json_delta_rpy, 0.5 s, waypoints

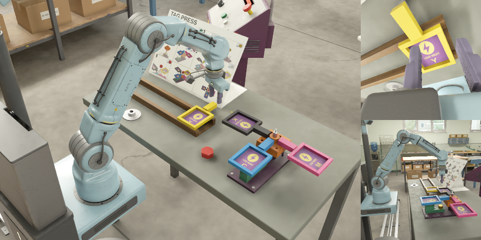R 564 -74 116, 0 0 -100, -28 -96 0, 41. Base. Camera -394 -836 952, 56 55 -62, 70 -72 0

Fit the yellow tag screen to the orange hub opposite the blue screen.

{"arm": {"position": {"x": 2.0, "y": 36.6, "z": -39.1}, "rotation": {"roll": -0.1, "pitch": 0.0, "yaw": 16.0}}, "base": {"forward": 0.0, "left": -0.1, "turn_left": 0.0}}
